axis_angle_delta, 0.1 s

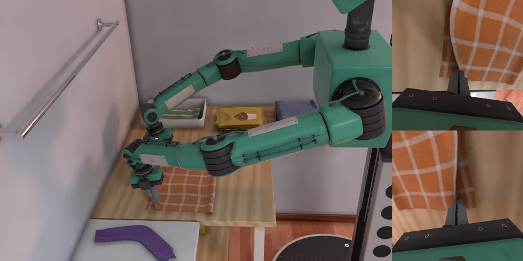R 721 -145 816, -23 0 -97, 97 0 -23, 2. L 716 121 814, -21 0 -98, -98 0 21, 2. Base. Camera 390 1287 1807, 12 -85 -51, -99 -10 -6

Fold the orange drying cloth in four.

right position: 0.6 0.0 -0.7; rotation: 0.01 1.00 -0.02 1.1; gripper: 0.0
left position: 0.6 0.0 -0.6; rotation: -0.07 1.00 -0.01 1.5; gripper: 0.0
